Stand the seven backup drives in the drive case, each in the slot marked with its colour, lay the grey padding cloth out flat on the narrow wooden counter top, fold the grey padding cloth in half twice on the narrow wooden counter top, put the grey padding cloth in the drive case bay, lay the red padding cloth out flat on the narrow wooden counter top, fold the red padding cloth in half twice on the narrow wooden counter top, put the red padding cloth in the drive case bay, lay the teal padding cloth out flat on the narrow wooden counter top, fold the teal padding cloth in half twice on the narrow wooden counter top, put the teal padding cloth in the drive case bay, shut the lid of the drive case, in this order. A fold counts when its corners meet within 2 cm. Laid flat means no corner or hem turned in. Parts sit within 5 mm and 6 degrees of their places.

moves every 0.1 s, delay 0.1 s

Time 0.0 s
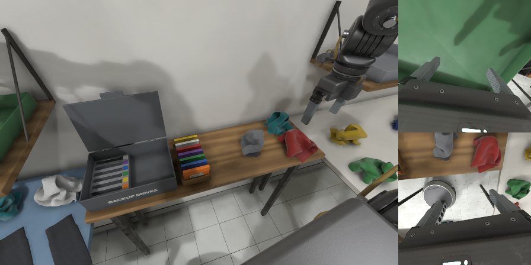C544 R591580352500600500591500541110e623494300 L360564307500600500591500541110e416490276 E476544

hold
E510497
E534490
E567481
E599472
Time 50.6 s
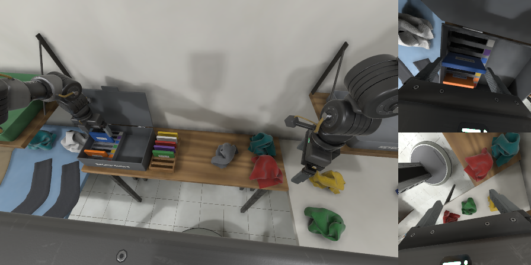C554 R577620308500600500544500590110e622509298 L382669369500600500599500490099e381563319 E506554

L500505500
L500503500
L500502500
hold
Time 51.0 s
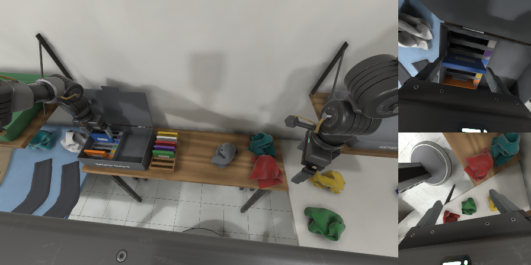C554 R577620308500600500544500590110e622509298 L382671370500600500599500490099e382565319 E506554

hold
hold
L500499499500500500511
hold
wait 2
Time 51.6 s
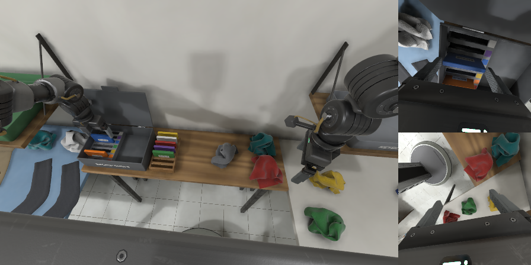C554 R577620308500600500544500590110e622509298 L382671370500600500599500490109e382565319 E506554

L500500500
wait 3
L502495499
L505490499
L513485498
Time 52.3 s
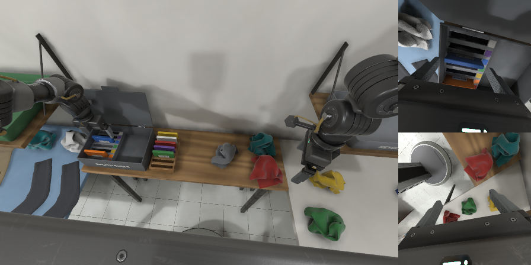C554 R577620308500600500544500590110e622509298 L382671369500600500599500490110e381565319 E506554

L522484495
L535488491e497488499
L544493488e501493502
L551497486e506497505
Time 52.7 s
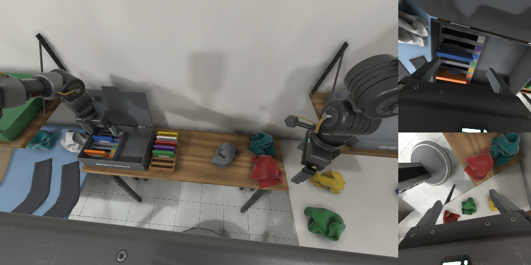C554 R577620308500600500544500590110e622509298 L391665368500600500599500490110e379560318 E506554

L552499485e510500508
L554500485e513502509
L553500485e516503511
L553500485e518504511
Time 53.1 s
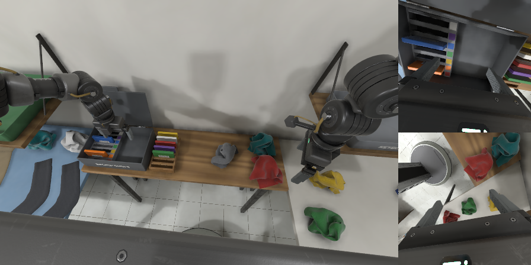C554 R577620308500600500544500590110e622509298 L412665362500600500599500490110e383560321 E506555

L552500485e522505513
L552500485e526505514
L553501485e530507515
L553500486e531507514
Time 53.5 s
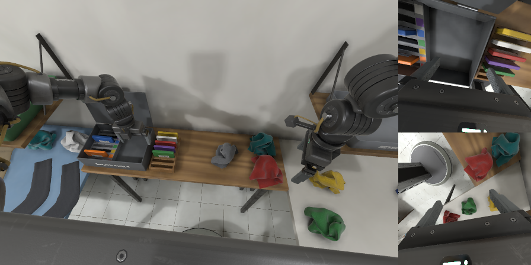C554 R577620308500600500544500590110e622510298 L436665355500600500599500490110e395563328 E506554

L550501486e532507513
L543505488e531509511
L534510490e527510508
L522515494
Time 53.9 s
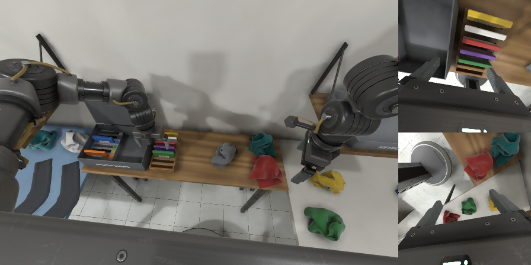C554 R577620308500600500544500590110e621510298 L453666350500600500599500490110e404565332 E506554

L511517498
L504519499
L501516500
L500513500
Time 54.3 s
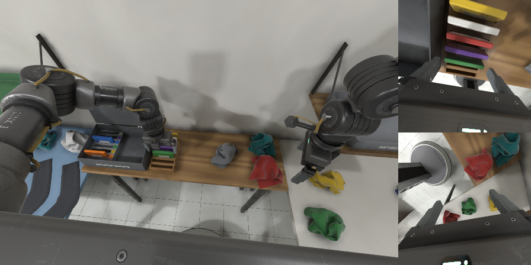C554 R577620308500600500544500590110e621510298 L459672349500600500599500490110e411570333 E506554

L500508500
L500504500
hold
hold
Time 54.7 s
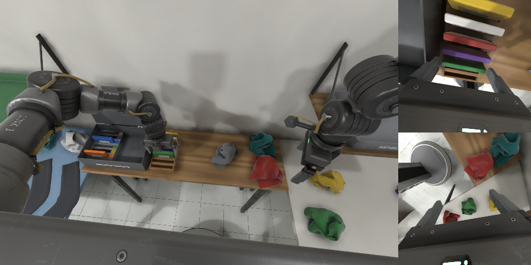C554 R577620308500600500544500590110e622510298 L459676349500600500599500490110e412573332 E506554

hold
L500500500500500500478
hold
hold
hold
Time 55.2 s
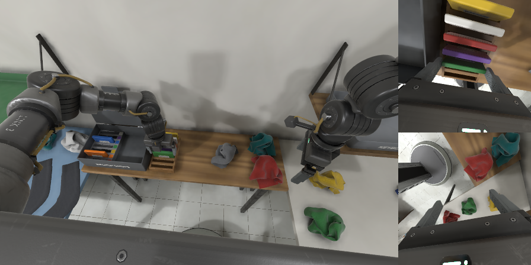C554 R577620308500600500544500590110e622510298 L459677349500600500599500490100e412573332 E506554

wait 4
L500496499
L500491499
L500483500
L500477500
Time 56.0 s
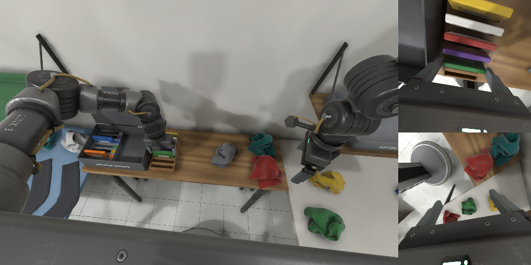C554 R577620308500600500544500590110e622510298 L459675349500600500599500490099e411572332 E506554

L500470500
L499467500e493475503
L496466501
L491468501
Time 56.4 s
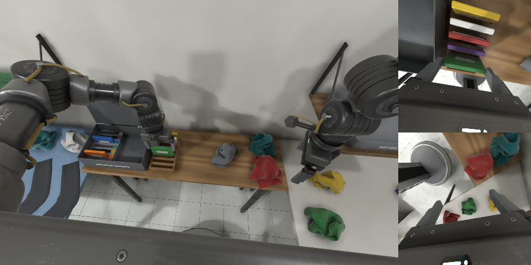C554 R577620308500600500544500590110e622510298 L459664349500600500599500490099e409565333 E506554

L481474502
L470481504
L459490507
L452495509
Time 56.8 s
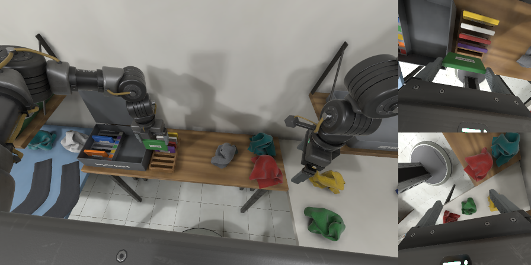C554 R577620308500600500544500590110e621509298 L452653350500600500599500490099e401557332 E506554

L447498509e463492481
L447499510e468492482
L448500510e470494481
L447500510e473496482
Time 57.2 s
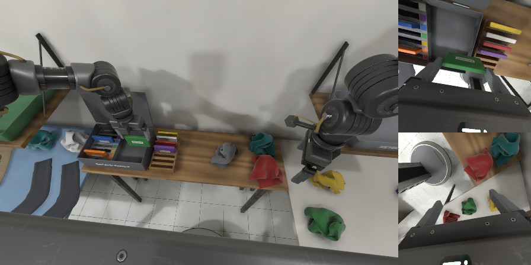C554 R577620308500600500544500590110e622509298 L432652353500600500599500490099e387554324 E506555

L447500510e475497482
L446499511e477497481
L446499510e481496484
L447500510
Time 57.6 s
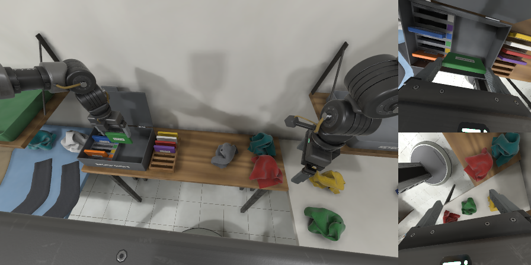C554 R577620308500600500544500590110e622510298 L407652358500600500599500490099e375552315 E506554

L450500510
L454502508
L463506506
L473511504
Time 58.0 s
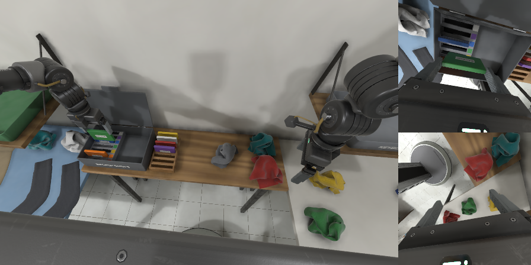C554 R577620308500600500544500590110e622510298 L389652362501600500599499490099e371553312 E506554

L484516502
L492519501
L498521500
L500521500
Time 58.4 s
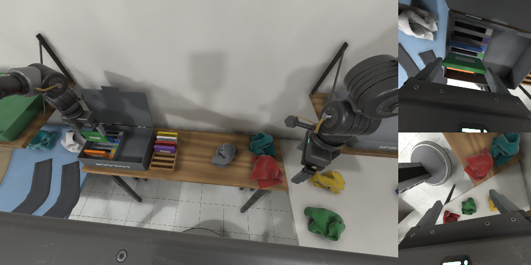C554 R577620308500600500544500590110e622510298 L381659363500600500599500490099e371556312 E506554

L500519500
L500516500
L501513500
L501510499
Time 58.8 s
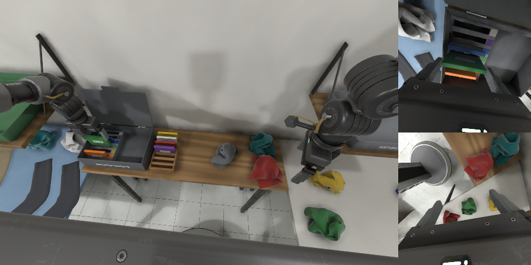C554 R577620308500600500544500590110e622510298 L381667363500600500599500490099e374562313 E506554

L500508500e503502501
L500506500e503501502
L500505500
L500503499
